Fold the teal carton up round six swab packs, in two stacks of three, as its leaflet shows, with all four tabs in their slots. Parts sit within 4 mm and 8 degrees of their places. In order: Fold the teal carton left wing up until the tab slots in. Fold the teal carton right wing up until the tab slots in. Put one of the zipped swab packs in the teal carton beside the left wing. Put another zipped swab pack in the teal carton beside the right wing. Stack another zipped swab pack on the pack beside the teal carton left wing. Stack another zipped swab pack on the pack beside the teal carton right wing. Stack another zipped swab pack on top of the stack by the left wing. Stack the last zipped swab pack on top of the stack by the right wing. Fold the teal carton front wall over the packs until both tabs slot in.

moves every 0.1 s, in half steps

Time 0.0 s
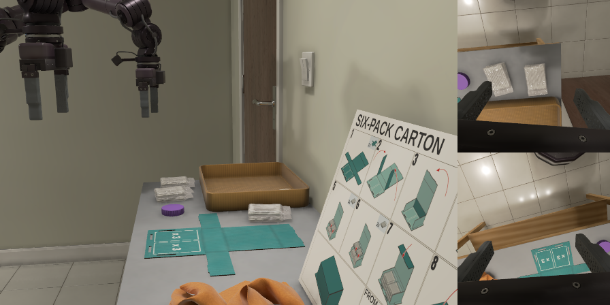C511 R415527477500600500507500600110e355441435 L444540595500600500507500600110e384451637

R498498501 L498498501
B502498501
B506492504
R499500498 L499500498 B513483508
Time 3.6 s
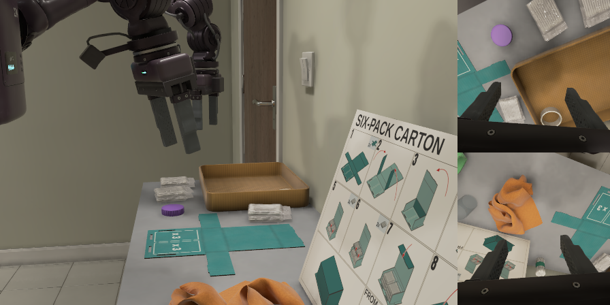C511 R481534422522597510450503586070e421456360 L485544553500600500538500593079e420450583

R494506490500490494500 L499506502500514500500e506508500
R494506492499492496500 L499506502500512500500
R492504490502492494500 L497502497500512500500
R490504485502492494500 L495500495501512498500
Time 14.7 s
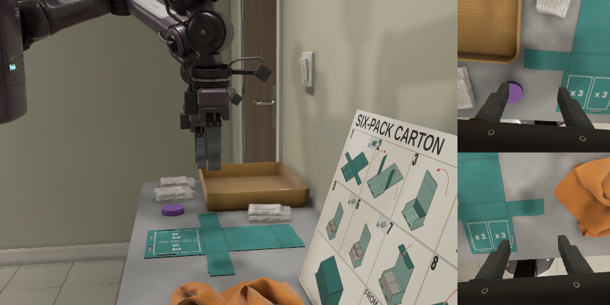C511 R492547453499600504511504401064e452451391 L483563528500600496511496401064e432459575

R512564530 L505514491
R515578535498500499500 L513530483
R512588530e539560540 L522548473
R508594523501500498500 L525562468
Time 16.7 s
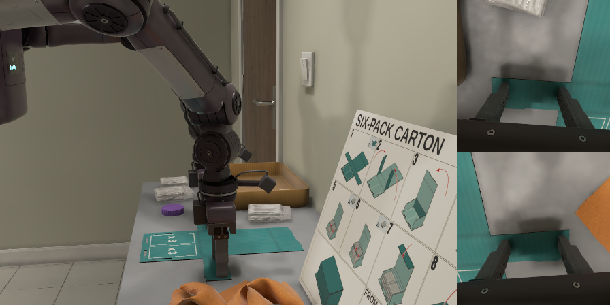C511 R494594454500600503511503401064e464480400 L487594514500600497511497401065e443482560

R500490485 L496490514
R501490482 L496490530
R499496479 L493496533
R501502480e495510486 L495502526
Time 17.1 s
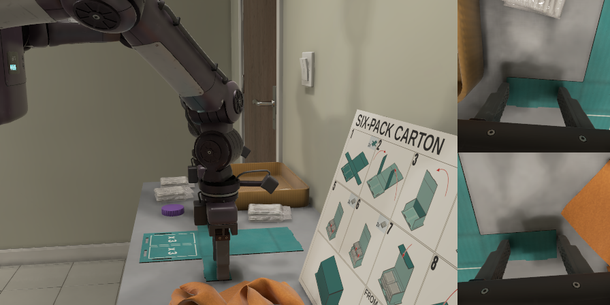C511 R494593450500600504511504401064e462479397 L487593520500600496511496401064e442480565

R502508486e498518493 L498510514
R500512494e500522500 L498514506
R498510499 L498510501
hold
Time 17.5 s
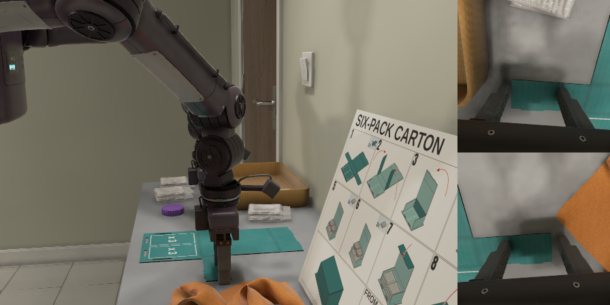C511 R495594448500600503511503401064e462482395 L487594521500600497511497401064e441481565

hold
R497504510 L499506498
R495504519 L498506493
R496504522 L499506489
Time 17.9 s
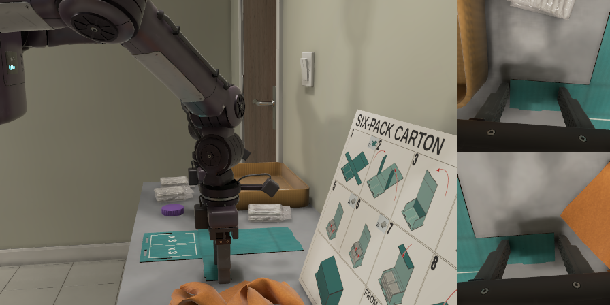C511 R495594450500600503511503401064e462482396 L487594521500600497511497401065e442481564

R496504515 L499504487
R497502510 L499502489
R498498508 L498498491
R496488505 L498490491
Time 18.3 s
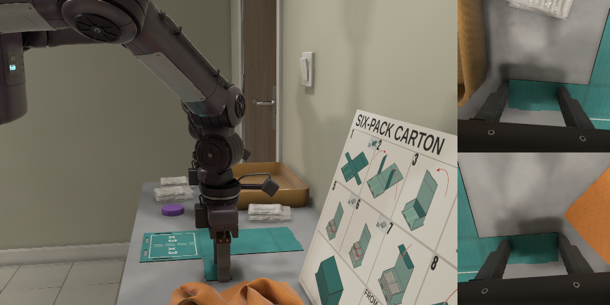C511 R495594451500600503511503401065e463482397 L487594521500600497511497401065e442482564

R496478507 L498478491
R495468509 L496468491
R495464511 L497464489
R496462515 L498464485
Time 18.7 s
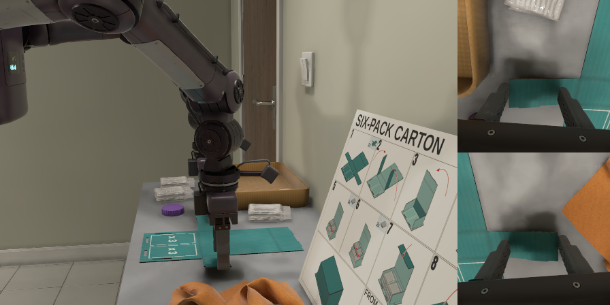C511 R494588452500600503511503401064e462479395 L487588520500600497511497401065e441478565

R496468515 L500470485
R498494508504498501500 L500494494496500499500
R501520498 L497520503
R501534490504500499500 L495534509494500500500
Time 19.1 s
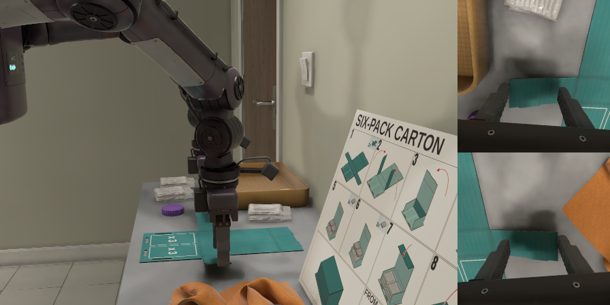C511 R495588451499600504511504401064e462479395 L487588520500600496511496401065e441478566

R499534487504500499500 L496534514
R498528491 L497528510
R498520499 L498520501
R496512507 L498512493
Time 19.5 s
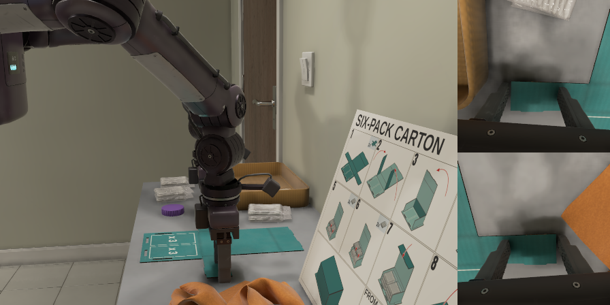C511 R495594450499600505511505401064e462483394 L487594521500600494511494401064e441482567

R495502511 L499502489
R496490514502500501500 L499492489
R497478510 L499480489
R498460514 L500462485e501476496
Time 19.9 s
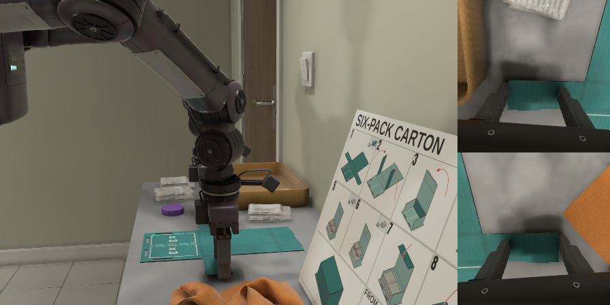C511 R495592451499600505511505401065e462482395 L487593520500600495511495401066e441481566

R494448521501500502500 L498450479498500501500
R493442533499498512500e512472532 L499442466497502512500
R491440547498498522500e519474559 L500440454498502524500
R488446565496498530500 L503446436498502531500
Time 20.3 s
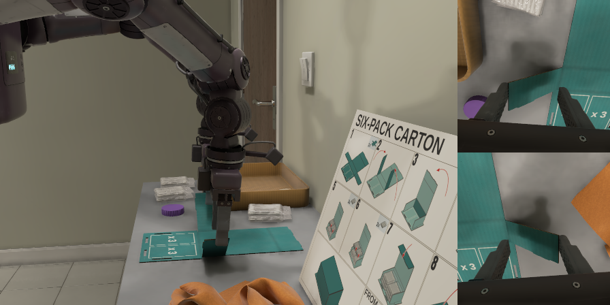C511 R493579458488599502511503401064e464476400 L487579513488599495511497401065e443475560

R487456569495498532460 L503456428498502531460
R495472557497500520460 L506470446499500520460
R501488535498500506460 L507488467500500506460
R498496516 L502496486500500500500
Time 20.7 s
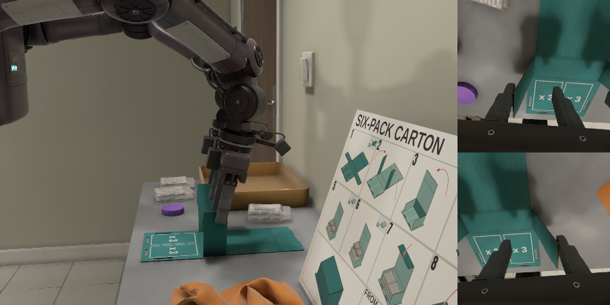C511 R493574469476597499511502401053e467475416 L490574503476597495511498401042e447475543

R496496505500500500460 L497498495500500500460
R498498501500500500460 L498500499498500499465
R500500500500500500469 L498500501
hold
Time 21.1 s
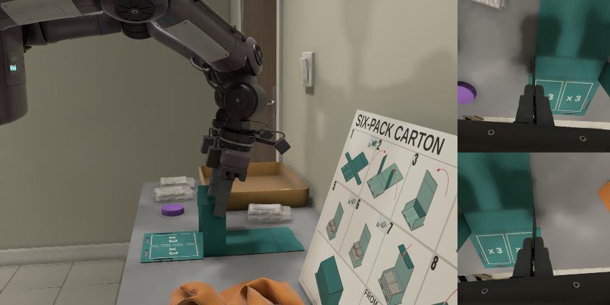C511 R493574469476597499511502401002e467475416 L489574502476597495511497401001e447475543

hold
hold
L498500499500500500500
hold
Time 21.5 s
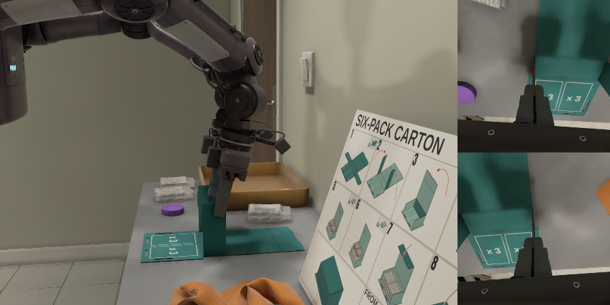C511 R493574468476597498511501401001e467475417 L489574502476597495511498401001e447475542

hold
R489500501503500490500 L490498499501500490509
R484498500503500480500 L482496497501498480500
R476496498503500472500 L476494498503498472500
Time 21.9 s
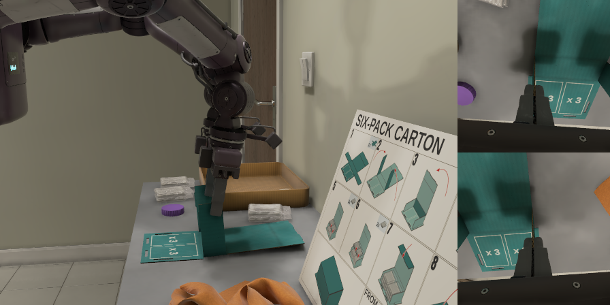C511 R491573468486599499512500401001e466474412 L487574502486599497511499401002e446473548

R471496498505500466500 L472494497505500466500
R469498498504500464500 L469496498504500464500
R469500498504502462500 L469498498504500464500
R469502498504502462500 L469500498506500464500e491484518
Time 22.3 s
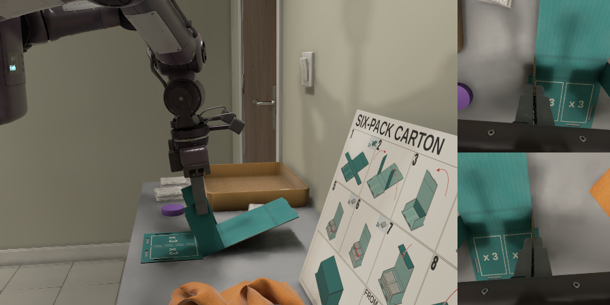C511 R485572468515599502511500401001e463472402 L481573501515599501511499401002e443470559

R470504496504500464500 L469502498506500464500
R470506496504500464500e501498504 L470504496506500462500
R468510497503500466500e505504512 L468506497506500464500
R459514497502500476500e508514517 L461512498503500474500
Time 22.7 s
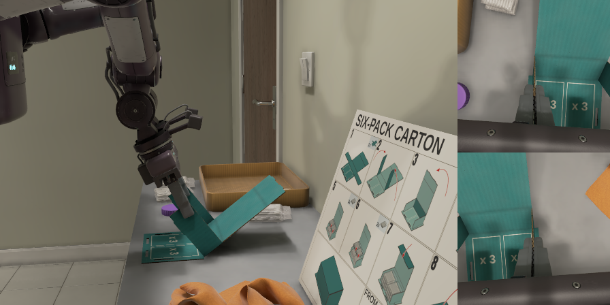C511 R479573467542591504512499401001e463471401 L475574500542591505512500401002e442468558

R454522496502502486500e510520523 L455520496502500486500
R452532495 L454530496
R452542495499500504509 L455538496
R458548495 L462542496
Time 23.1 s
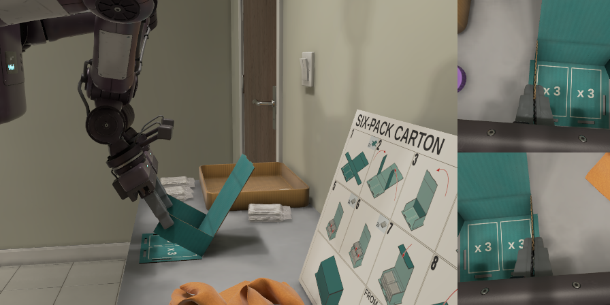C511 R469579466548588505511499401002e465476407 L465580499545589505512500401002e444472554

R468550495 L470540496
R478544496 L478536498
R480534497 L482530499
R484524498 L485524500
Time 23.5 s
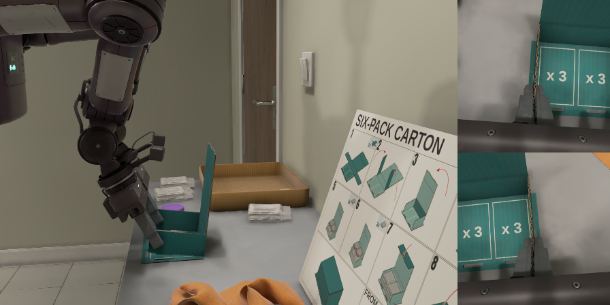C511 R465588465546589505511500401002e466483409 L461588499545589505512500401002e446478552

R490516499 L490518499
R494514500 L494514500500500500500
R496512501 L496512501
R496510499 L498510501
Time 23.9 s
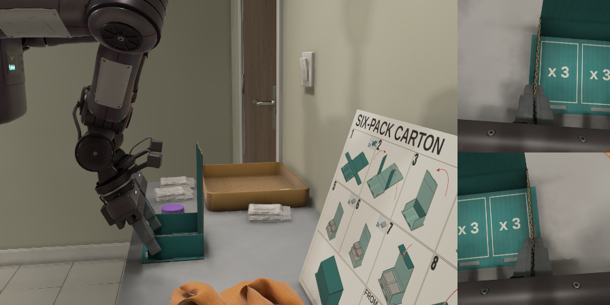C511 R464590465546589505511500401002e466485410 L460590499546589505512500401002e446481550

R498510499 L498510501
R498510499
L500504500
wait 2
R500502500500500500516 L500502500500500500516
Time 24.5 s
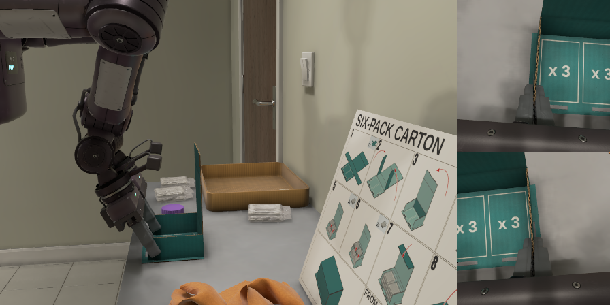C511 R464591465545589505511500401002e466486410 L460591499545589505511500401002e446482550

hold
hold
hold
L499502502
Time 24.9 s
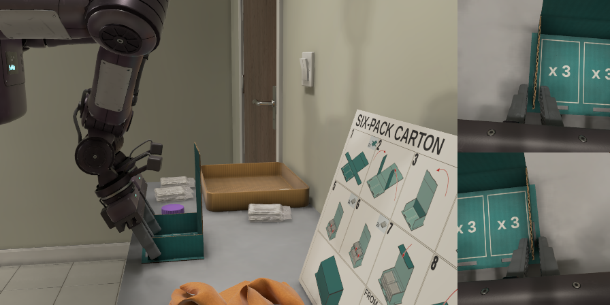C511 R464592465545589505511500401018e466486410 L460592499545589505511500401018e446482550

R498498501
R491486502499500504500 L492486500499500504500
R484466500499498510500 L484464498499498512500
R479442494497498518500e492450469 L473442501499498520540e488454528
